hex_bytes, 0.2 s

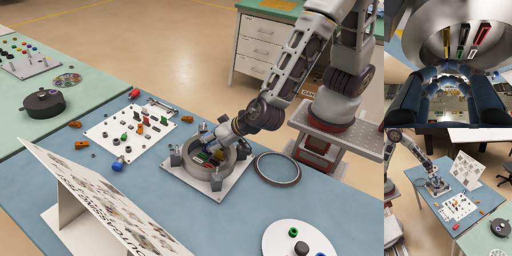R 69 597 642, -52 76 40, -60 1 -80, 0, tips 18 -8 146, 18 7 147, -18 6 145, -18 -6 145. Base. Camera 665, 2 64 77, 100 -2 0

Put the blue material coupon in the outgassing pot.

7F47FF8518049507F6FFF800800800800800800800800800800800800800800800
